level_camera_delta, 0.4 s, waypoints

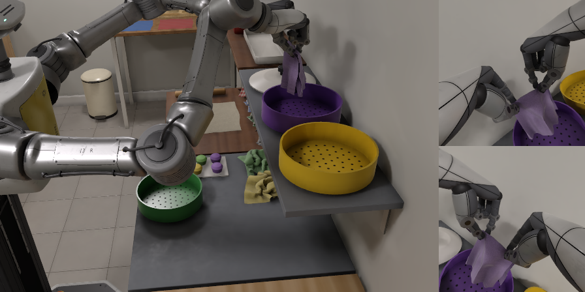R 178 366 1012, 33 90 29, 87 -41 28, 0, tips 17 43 134, 18 58 135, 7 49 68, -11 47 60. L 171 368 1086, 38 90 -22, -90 41 14, 0, tips 17 -44 133, 19 -60 135, 7 -49 68, -11 -46 60. Base. Camera 919, -1 54 84, 100 3 0

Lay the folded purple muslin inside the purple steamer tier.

R593510508500500499500t502515495i502485494m500500500r500500500 L593510508500500499501t501490497i501512496m500501501r500500500 B500500500
